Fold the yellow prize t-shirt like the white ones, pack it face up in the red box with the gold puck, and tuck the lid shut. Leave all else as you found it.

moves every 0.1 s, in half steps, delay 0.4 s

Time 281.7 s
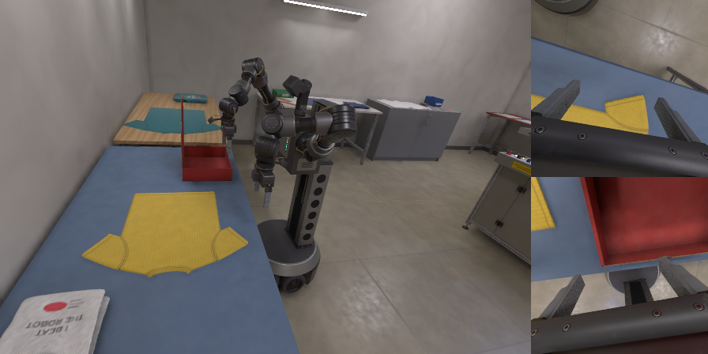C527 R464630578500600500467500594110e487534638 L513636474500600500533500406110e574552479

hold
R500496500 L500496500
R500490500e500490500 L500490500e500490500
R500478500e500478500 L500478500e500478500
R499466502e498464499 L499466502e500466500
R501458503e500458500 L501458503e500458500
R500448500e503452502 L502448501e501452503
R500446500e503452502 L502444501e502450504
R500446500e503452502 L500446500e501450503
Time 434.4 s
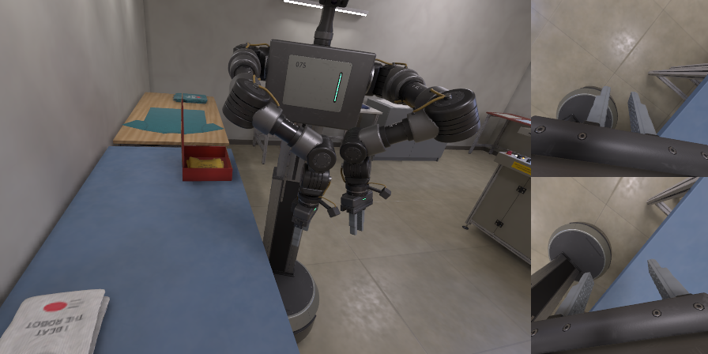C527 R545632414500600500455500411080e493534424 L591625418519595477423500436028e617523409

B557500500
B550500500
B541500500
B531500500
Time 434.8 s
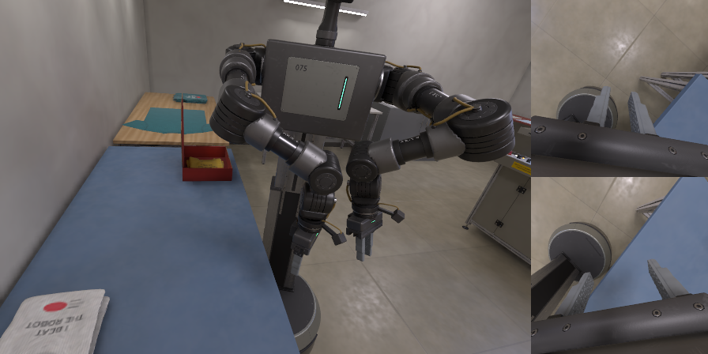C527 R543632389500600500455500411080e490534397 L588625393519595477423500436028e614523382

R501498506 B520500500
hold
hold
hold
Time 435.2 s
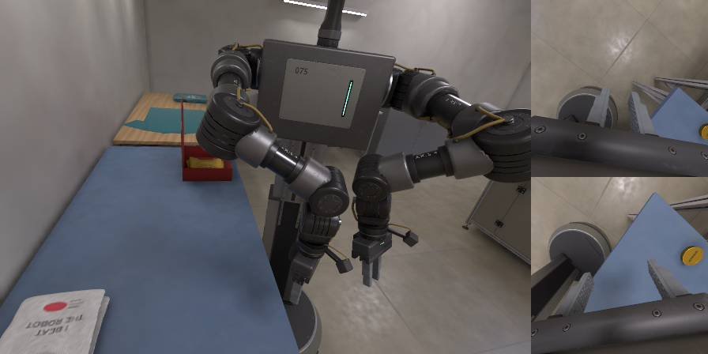C527 R540633366500600500455500411080e488534375 L586625370519596478423500436028e612523360

hold
hold
hold
R494500494500494500500
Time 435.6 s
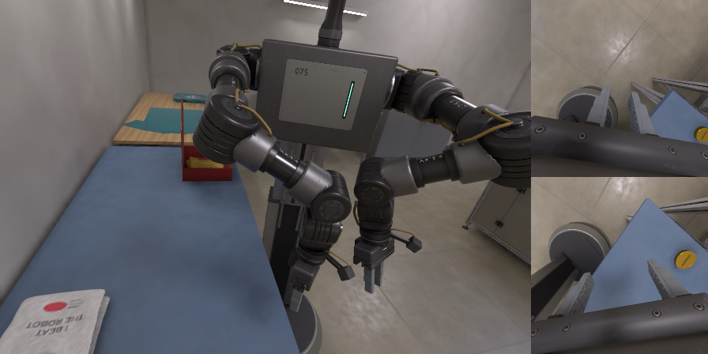C527 R540632363500600500455500411080e487534370 L585625367519595477424500436028e611523355

R489496491500490500500
R482494487500482500500
R477492481500476500500
R469492474500468500500
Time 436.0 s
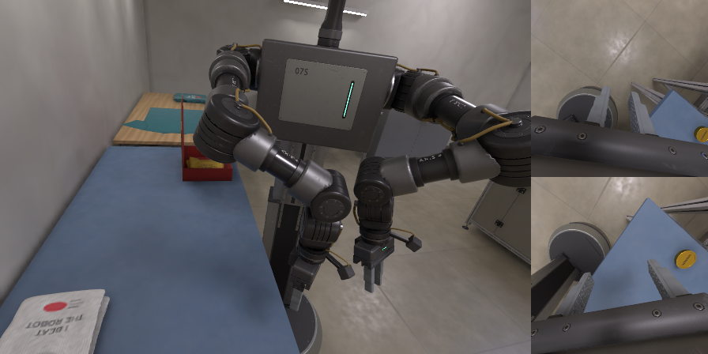C527 R540633363500600500455500411080e487534370 L585625367519595477423500436028e611523355

R463492468500464500500
R462492467500462500500
R462490467500460500500
R462492470500460500500
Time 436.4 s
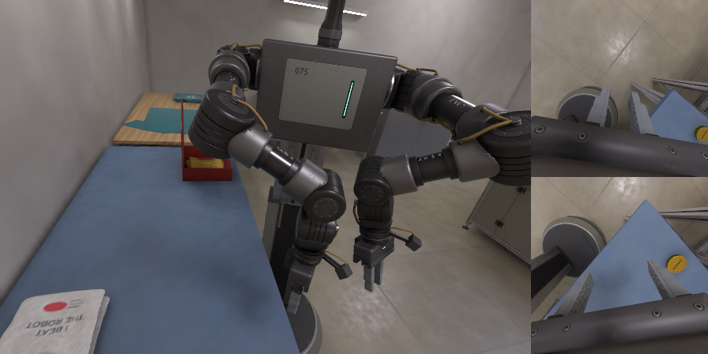C527 R536631360500600500467500405080e485532370 L585625368519595477423500436028e611523355

R461494471500460500500
R464494471500460500500
R464496471500460500500e488478497
R464498471500460500500e489478498
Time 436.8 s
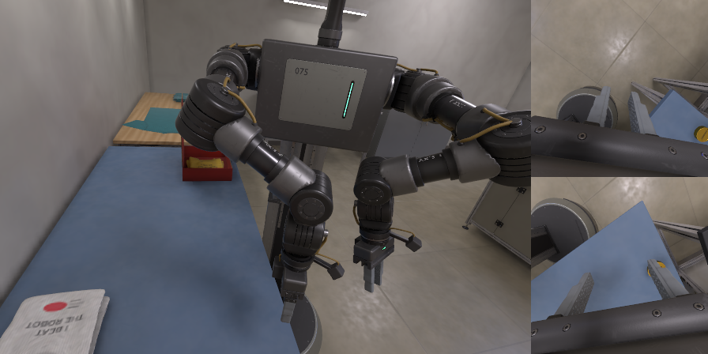C527 R529630354500600500493500400080e480528369 L585625367519595477423500436028e611523355

R465498473500462500500
R465498473500462500500
R464500475500460500500
R465500473500460500500
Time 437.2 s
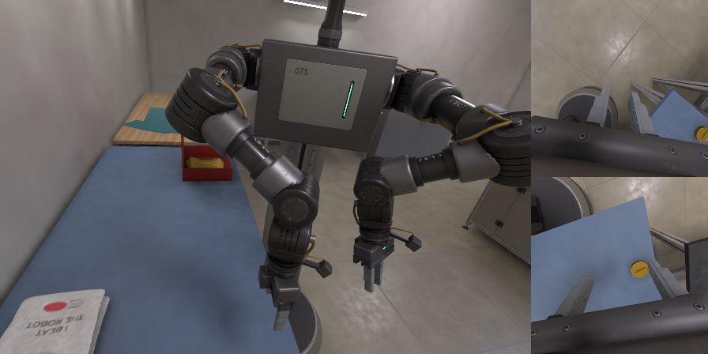C527 R522629349500600500518500402080e476525369 L585625367519595477423500436028e611523355

R465500473500460500500
R466500475500462500500e482502503
R465500476500460500500e480506502
R466500479500460500500e481508500
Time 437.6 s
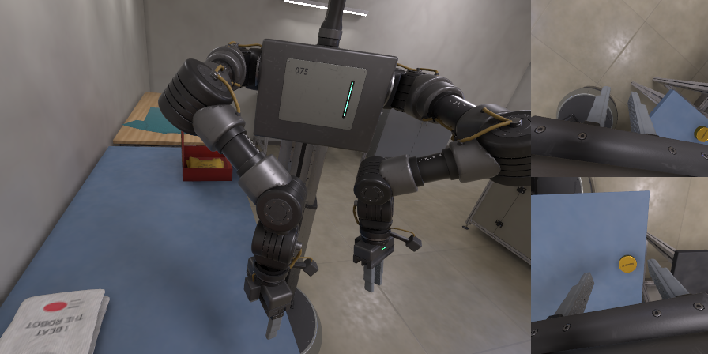C527 R514629343500600500547500412080e474522369 L585625367519595477423500436028e611523355

R466500479500462500500e482504503
R470498479500466500500e487502502
R476500485500472500500e487506502
R481500488500478500500e490506501
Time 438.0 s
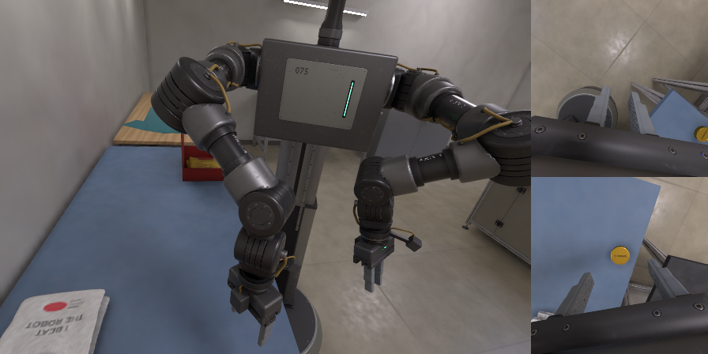C527 R508629338500600500569500427080e471521369 L585625367519595477423500436028e611523355

R488500493500484500500e489510503
R493498496e494502501
Re497500501
hold
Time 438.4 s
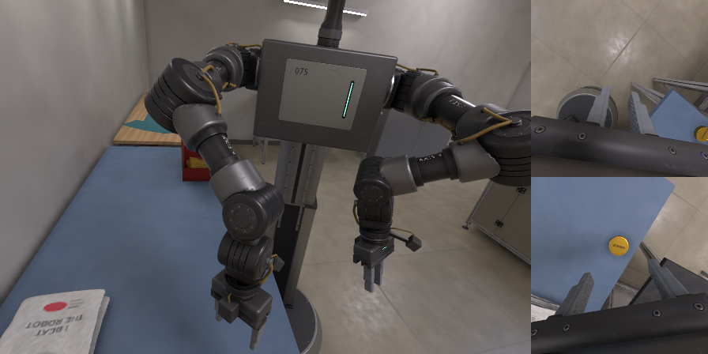C527 R502629334500600500583500444080e468522369 L585625367519595477423500436028e611523355

hold
hold
R500502500 L500498500
R500508500e500508500 Le500500500
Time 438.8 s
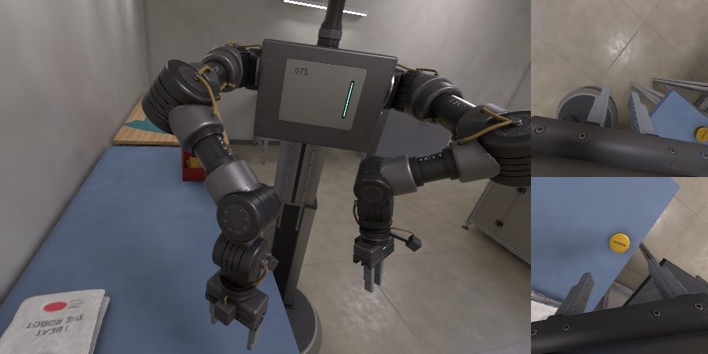C527 R501629333500600500586500449080e467523370 L585625367519595477423500436028e611523355

R500514500e500516500
R502520501e500520500 Le500500500
R500524500e500524500 Le500500500
R500532500e498532499 Le500504500
R500534500e497536501 Le501502498
R500538500e497540501 Le502504501
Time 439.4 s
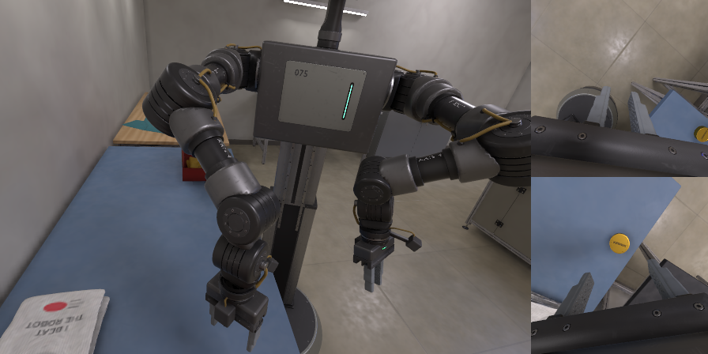C527 R501630333500600500586500449080e467524370 L586625367519595477424500436028e611523355

R500540500e498540499 Le503502499
R500544500e500544500 Le503504502
R500546500e500544500 Le505502503
R500548500e500548500 L500498500e504502505
